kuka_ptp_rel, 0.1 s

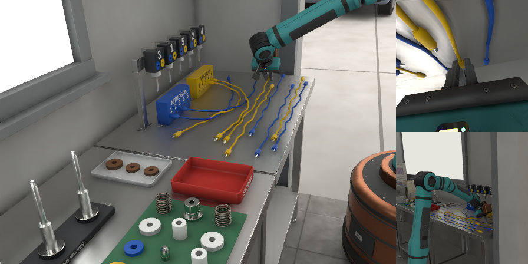R joints -20 8 111 -41 74 117, 678 73 825, 11 -64 -76, 99 17 0, 13. Camera 93 1573 1349, 49 -76 -44, -85 -52 -6

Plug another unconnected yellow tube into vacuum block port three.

PTP_REL {A1 -0.46, A2 -0.39, A3 -0.38, A4 -0.52, A5 -1.10, A6 -2.51}
GRIP(0.0)
